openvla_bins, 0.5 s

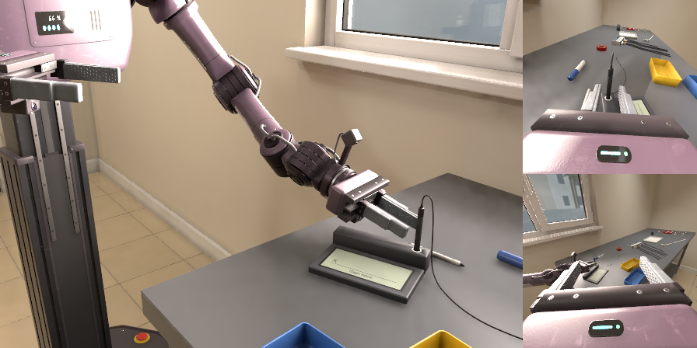R -207 -112 606, 99 10 -6, -9 35 -93, 110. L 232 81 792, 70 48 -53, -69 27 -68, 32. Camera 439, 0 -93 -37

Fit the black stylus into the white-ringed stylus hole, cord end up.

128 128 128 128 128 128 255 94 91 149 128 128 128 74
